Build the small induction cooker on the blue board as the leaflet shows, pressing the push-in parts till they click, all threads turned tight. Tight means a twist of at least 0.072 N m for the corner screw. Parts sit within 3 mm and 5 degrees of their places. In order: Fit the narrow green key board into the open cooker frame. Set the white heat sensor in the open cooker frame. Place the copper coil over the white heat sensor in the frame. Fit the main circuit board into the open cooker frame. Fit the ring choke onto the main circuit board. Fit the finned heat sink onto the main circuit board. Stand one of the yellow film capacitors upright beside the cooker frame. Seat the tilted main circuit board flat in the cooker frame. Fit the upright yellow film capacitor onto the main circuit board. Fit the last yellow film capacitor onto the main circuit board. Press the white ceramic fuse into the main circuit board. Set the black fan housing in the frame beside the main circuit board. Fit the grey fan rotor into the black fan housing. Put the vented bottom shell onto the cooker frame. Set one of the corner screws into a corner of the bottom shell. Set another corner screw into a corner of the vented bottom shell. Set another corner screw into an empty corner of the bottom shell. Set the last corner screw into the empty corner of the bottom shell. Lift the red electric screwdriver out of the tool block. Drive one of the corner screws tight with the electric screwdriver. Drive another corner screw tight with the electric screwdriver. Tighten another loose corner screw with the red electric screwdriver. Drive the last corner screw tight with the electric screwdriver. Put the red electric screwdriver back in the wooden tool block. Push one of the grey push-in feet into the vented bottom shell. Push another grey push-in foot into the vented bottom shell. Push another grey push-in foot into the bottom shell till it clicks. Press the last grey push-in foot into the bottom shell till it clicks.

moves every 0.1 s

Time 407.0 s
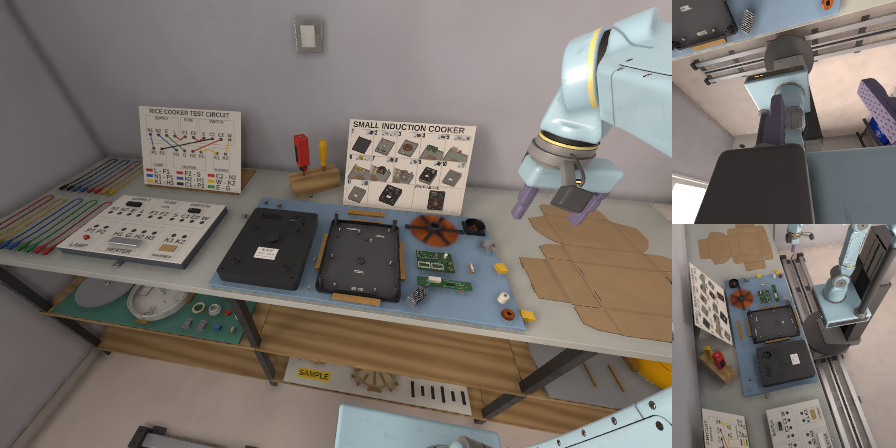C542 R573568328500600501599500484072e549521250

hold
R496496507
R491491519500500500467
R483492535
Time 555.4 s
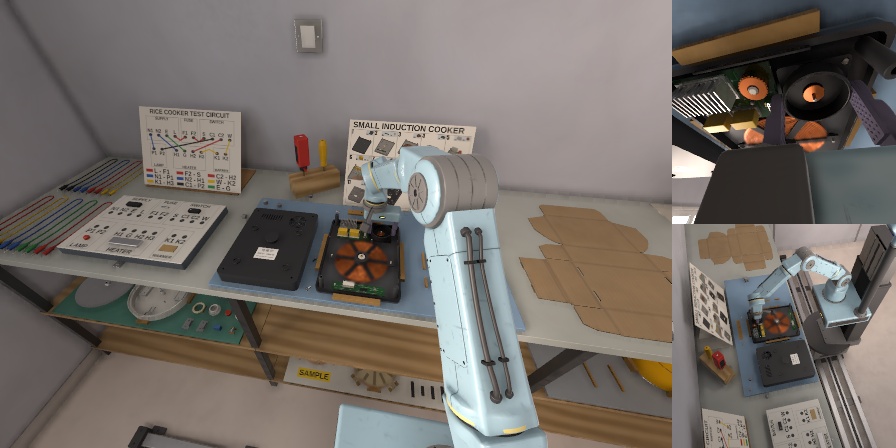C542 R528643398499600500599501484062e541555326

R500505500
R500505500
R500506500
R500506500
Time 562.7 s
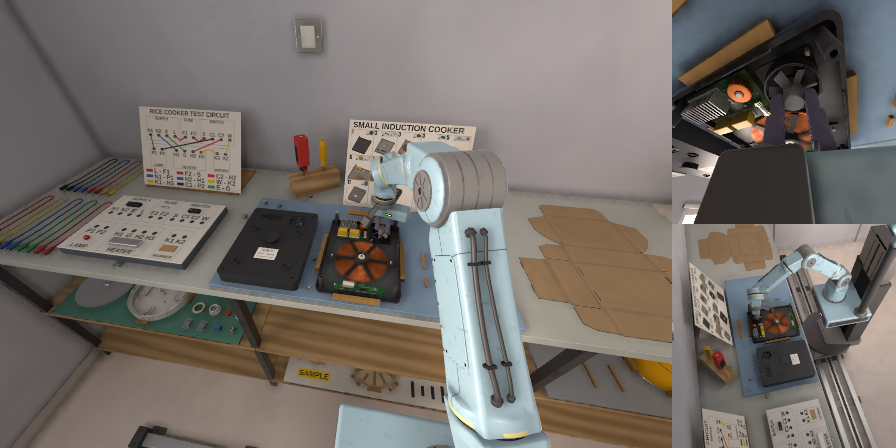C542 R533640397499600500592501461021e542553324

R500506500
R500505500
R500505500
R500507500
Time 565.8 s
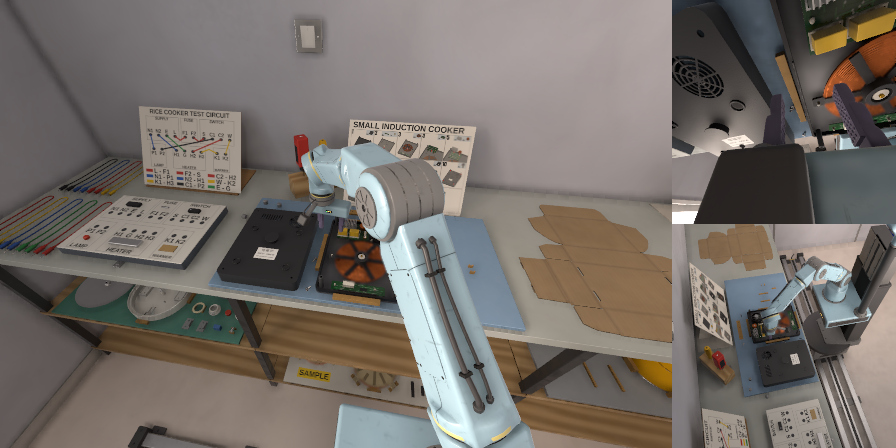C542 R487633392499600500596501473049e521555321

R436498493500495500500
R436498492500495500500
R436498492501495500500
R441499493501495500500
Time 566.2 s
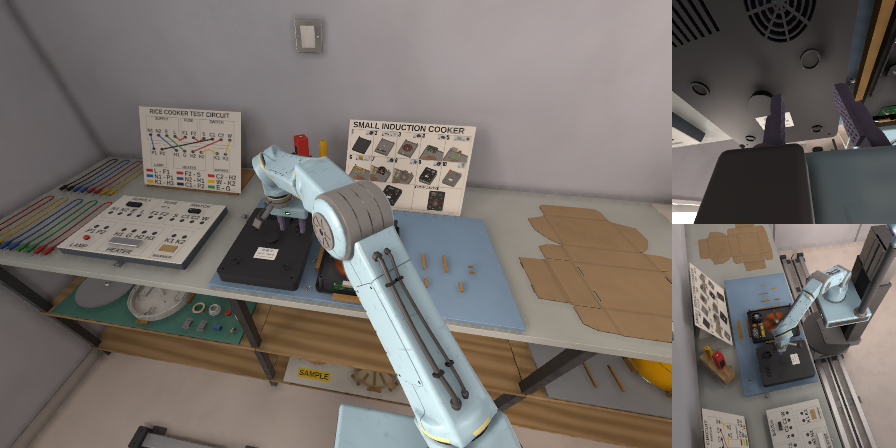C542 R459631389500600501598500480049e506565322

R451499495500496500500
R466499496
R483500498500499501500
hold
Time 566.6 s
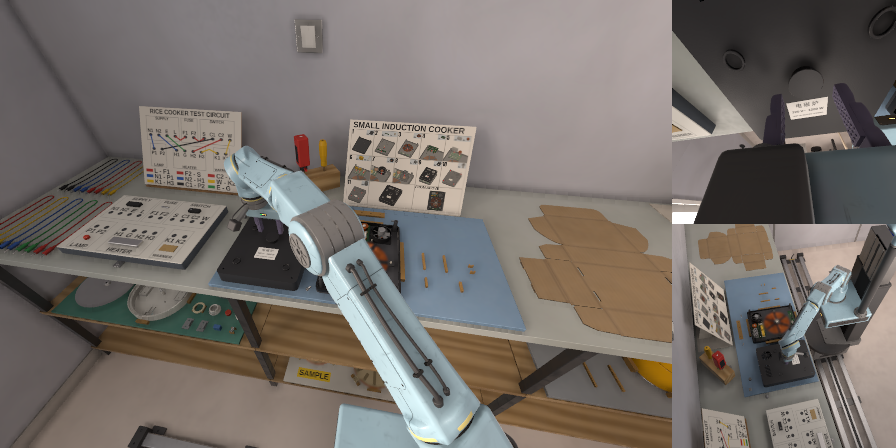C542 R447631387499600500599501483049e496574322

hold
hold
R501508499
R502516498
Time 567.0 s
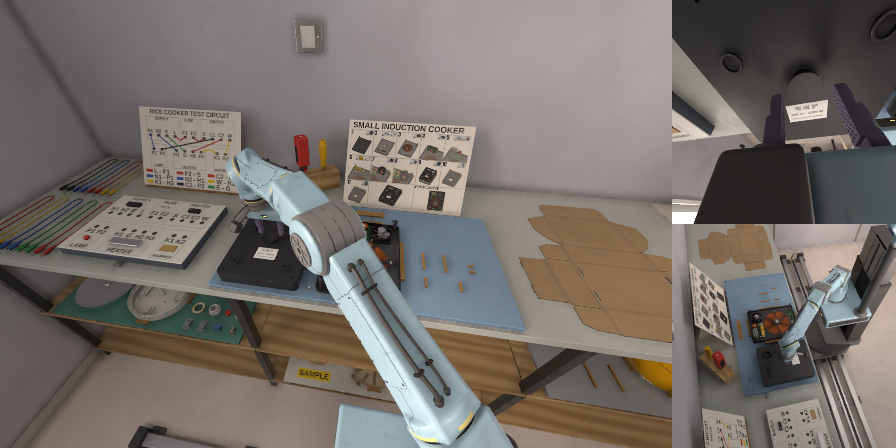C542 R447634387499600500599501483049e497574322

R502518499
R502514500500500499482
R502508500
R502503499
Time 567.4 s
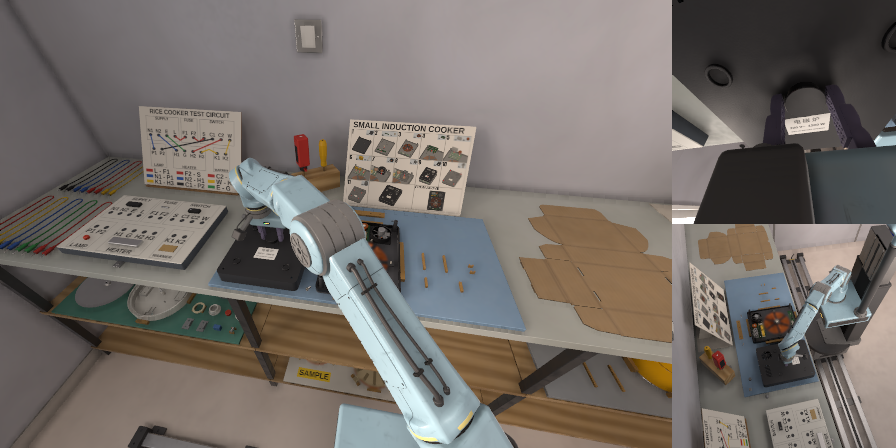C542 R448639387500600500599500483040e497575323

hold
hold
hold
R500485500
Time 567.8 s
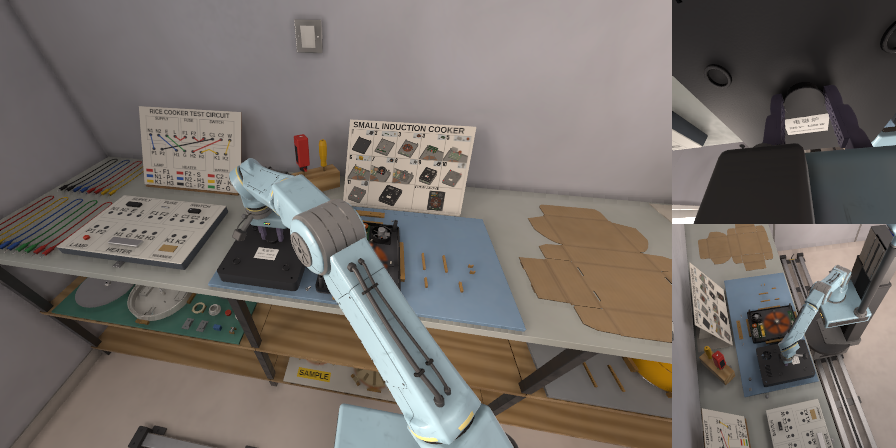C542 R448638387500600500599500483039e497574323

R501468500
R508455499
R517453498
R531467496
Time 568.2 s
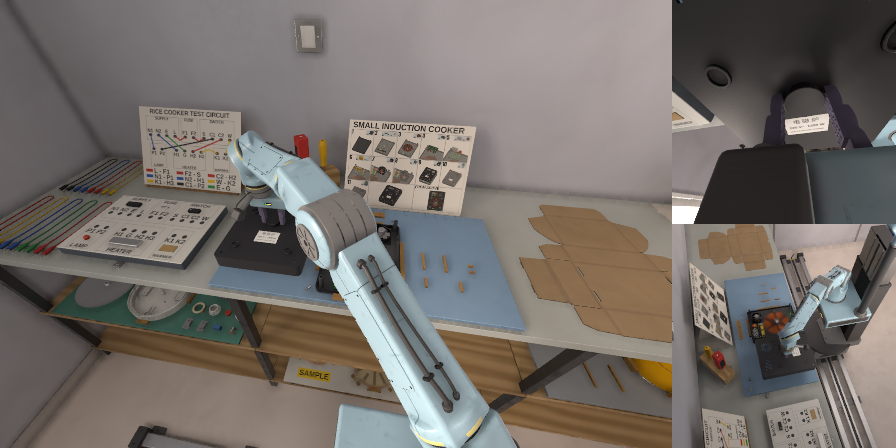C542 R454620386500600501599500483039e500568320

R542487494500500500500
R549497494
R555499492
R559500491
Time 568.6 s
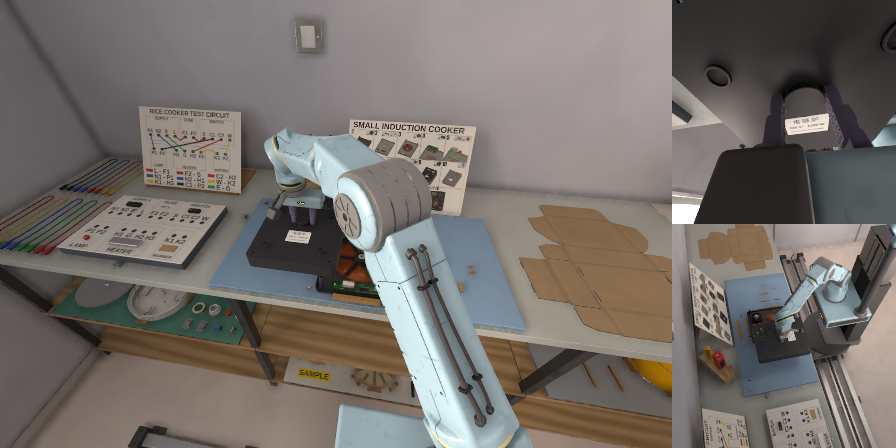C542 R476619383499600501599501483039e514552314

R560500491
R559500492500501500500
R559500492
R555506492
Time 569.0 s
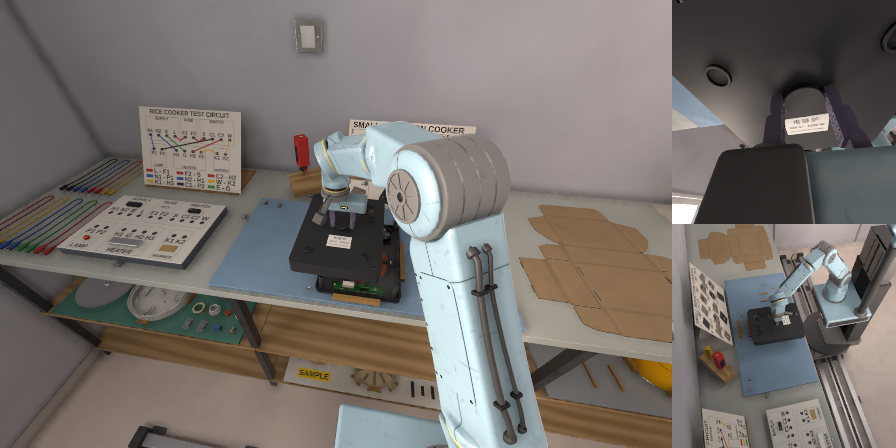C542 R502620379499600501598501483039e528541308

R548519493
R533528496
R515530498
R503523499
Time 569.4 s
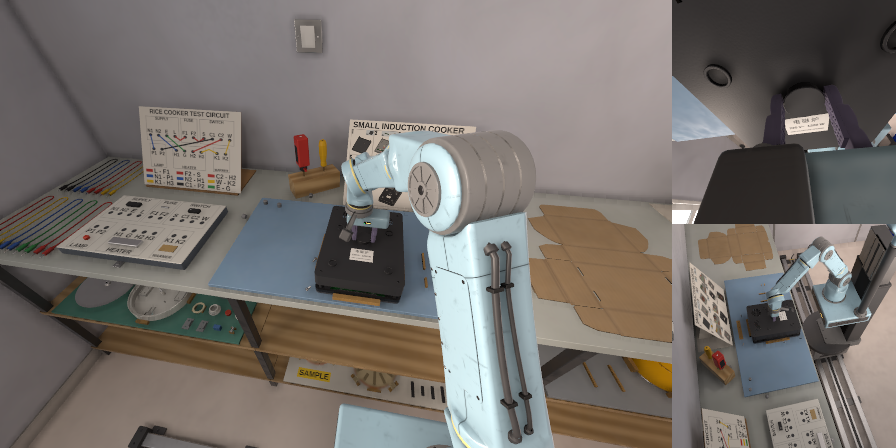C542 R514632377499600501598501483039e534540308

R500510500
R500501500
hold
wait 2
R500500499500499499500
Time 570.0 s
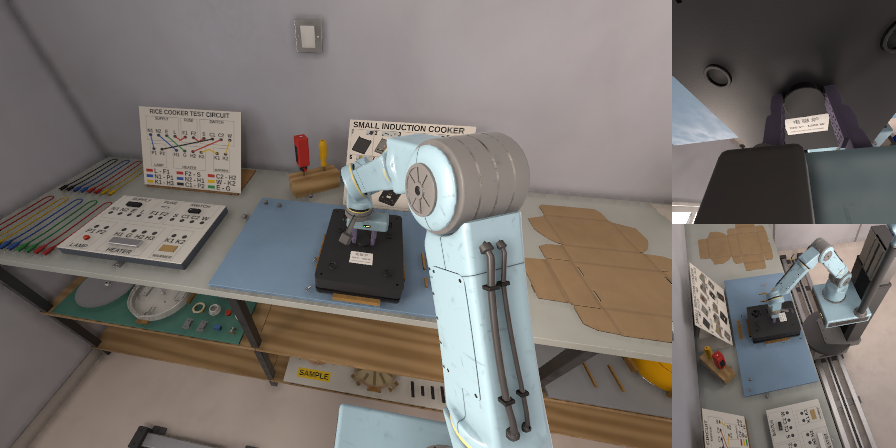C542 R514633378499600501598501483039e534541309

R500502499
R500503499500500499500
R500504500
R500505500
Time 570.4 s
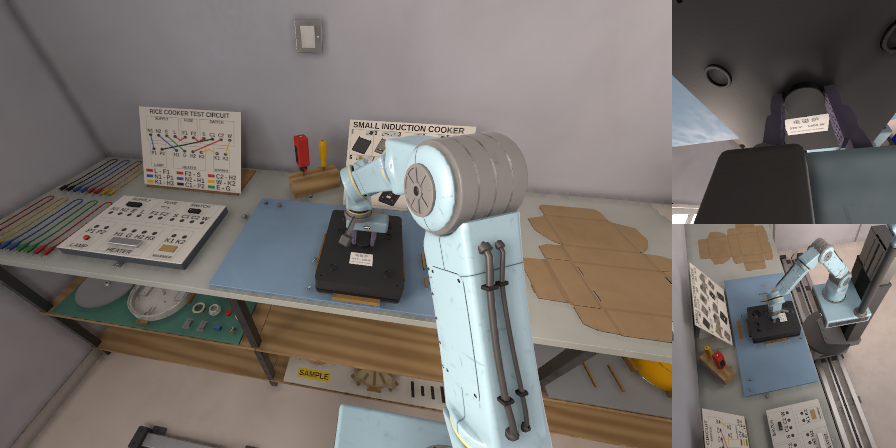C542 R514634378500600501599500483039e534541310

R500507500500500499500
R500499500500500500500
hold
R500499500
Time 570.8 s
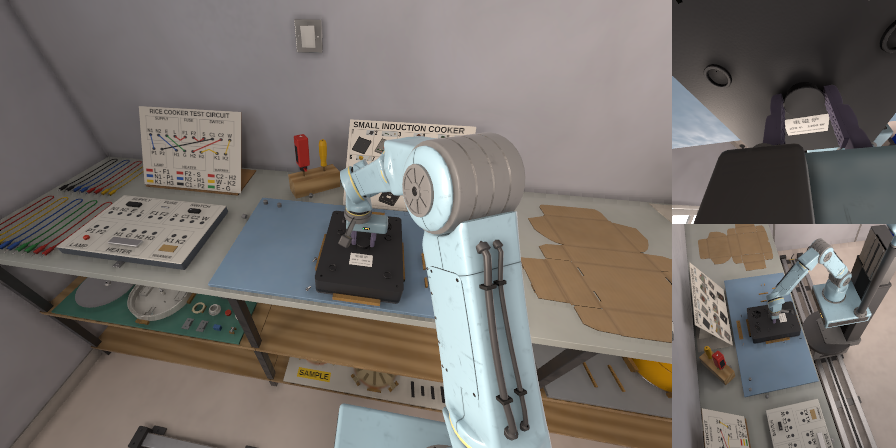C542 R514635377500600501599500483039e533541310

hold
hold
hold
R500499500500500500510
R500500500500500500507
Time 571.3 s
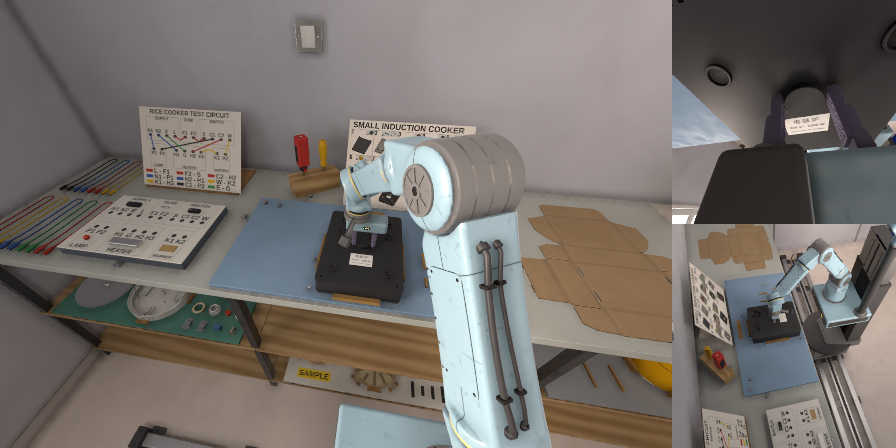C542 R514635377500600501599500483046e533542310

hold
hold
hold
hold
R499500500
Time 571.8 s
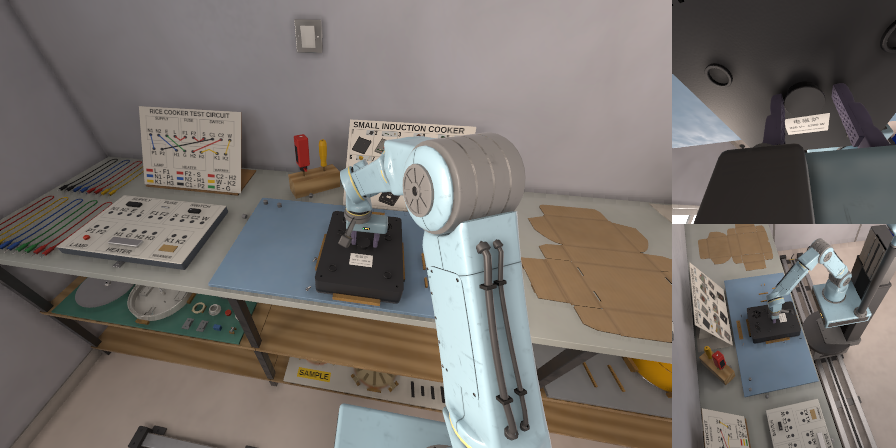C542 R514635377500600501599500483046e533541310

R498495501
R499487501
R504484504499505500500
R510486511497512500470
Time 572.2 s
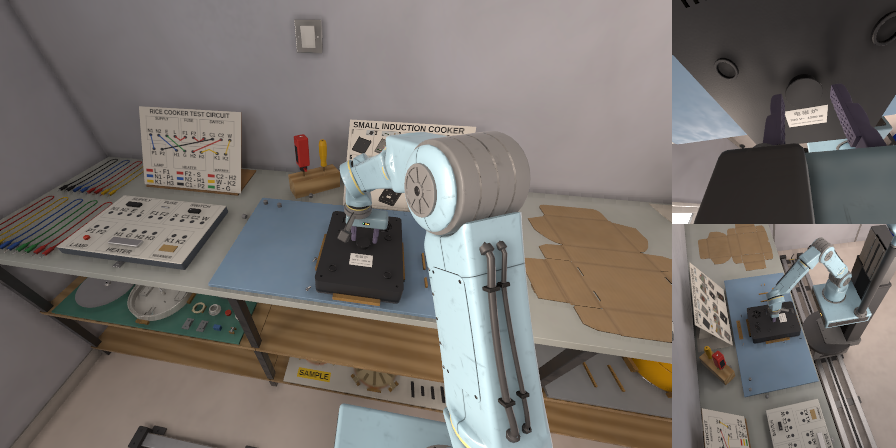C542 R514630378500600501598500480046e534541309

R516492519494520502500
R521497525493527503500
R525499529493530504500
R525499529493530506500
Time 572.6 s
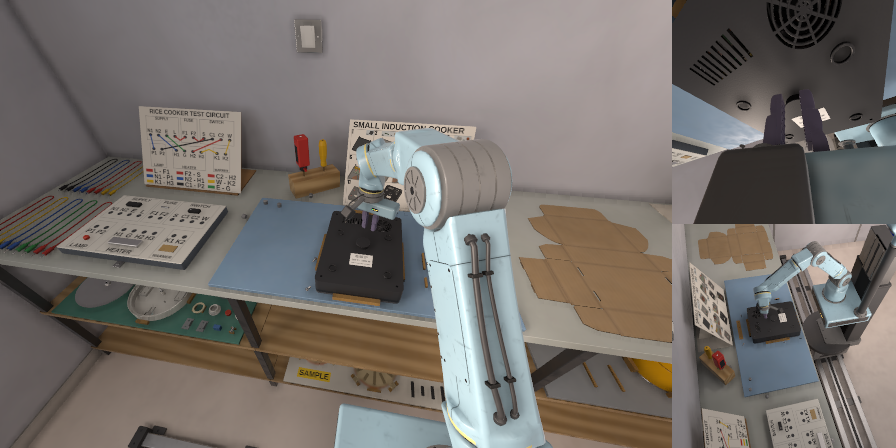C542 R523628388495600492584500445016e536547318

R526499529493531507500
R525500529494531507500
R525500529495531507500
R525500528496531508500
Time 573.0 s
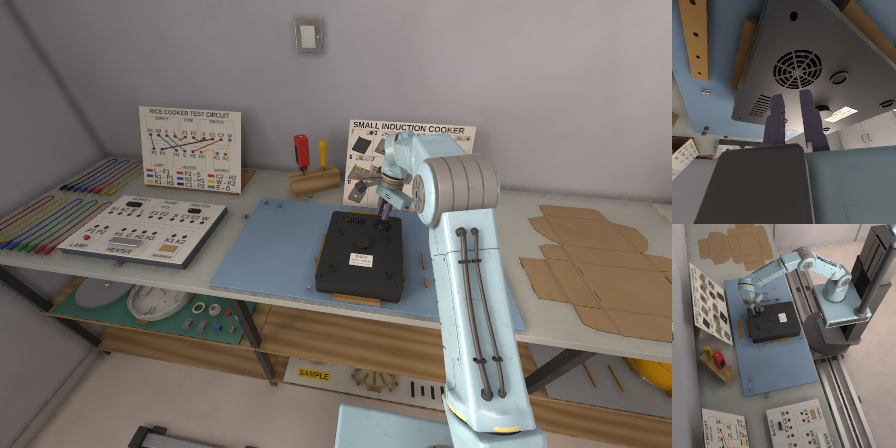C542 R534627401479597488549500413016e544557328

R524500528498531509500
R525499529499531509500
R525506529499530509500
R523517527500528508500
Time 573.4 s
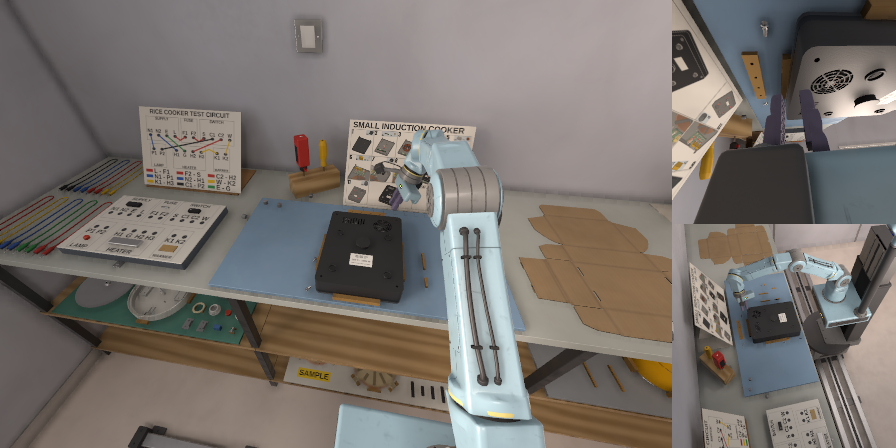C542 R545628414463593499504500400016e552566335

R517526520501521506500
R508530509501510503500
R502523502
R499510500
